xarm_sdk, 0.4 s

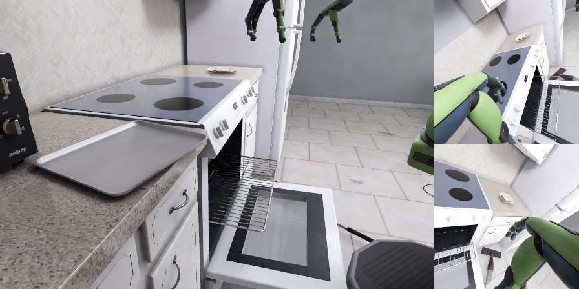R 649 87 1153, 0 0 -100, 100 0 0, 118, tips 15 -28 141, 23 110 144, 6 110 144. L 425 583 1178, 0 0 -100, -100 0 0, 109, tips 15 28 141, 20 -110 144, 5 -83 140. Camera -235 1099 1215, 80 -44 -40, -48 -88 0
right.set_servo_cartesian([648.9, 87.3, 1153.0, -179.9, 0.1, 90.0])
right.set_gripper_position(850)
right.move_thumb(15.1, -27.7, 140.8)
right.move_index(23.2, 110.1, 143.8)
right.move_middle(6.2, 110.4, 143.8)
left.set_servo_cartesian([424.5, 582.8, 1178.1, 179.9, -0.1, -90.0])
left.set_gripper_position(785)
left.move_thumb(15.1, 27.7, 140.9)
left.move_index(20.0, -110.3, 143.8)
left.move_middle(4.6, -82.5, 139.8)

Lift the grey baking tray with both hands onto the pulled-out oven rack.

right.set_servo_cartesian([649.8, 87.0, 1152.9, -180.0, 0.1, 90.0])
left.set_servo_cartesian([424.9, 583.6, 1178.8, 179.9, 0.0, -90.1])
left.set_gripper_position(610)
left.move_thumb(15.1, 27.5, 140.9)
left.move_index(15.9, -110.3, 143.8)
left.move_middle(6.6, -33.5, 82.8)
